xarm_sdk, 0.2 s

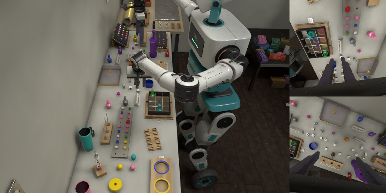R 379 -340 262, 0 0 -100, 0 -100 0, 128. L 433 17 172, -7 -42 -91, 99 -16 0, 25. Base. Camera 578 1018 1029, -12 -72 -69, -99 17 0
right.set_servo_cartesian([378.9, -339.8, 261.7, -180.0, 0.0, 0.0])
right.set_gripper_position(850)
left.set_servo_cartesian([433.3, 16.9, 171.8, -179.8, 25.1, 81.2])
left.set_gripper_position(168)
base.move(0.0, 0.0, 0.0)

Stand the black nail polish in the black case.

right.set_servo_cartesian([378.9, -339.9, 261.8, -180.0, 0.0, 0.0])
left.set_servo_cartesian([482.0, 47.0, 175.8, -179.8, 25.1, 94.2])
left.set_gripper_position(201)
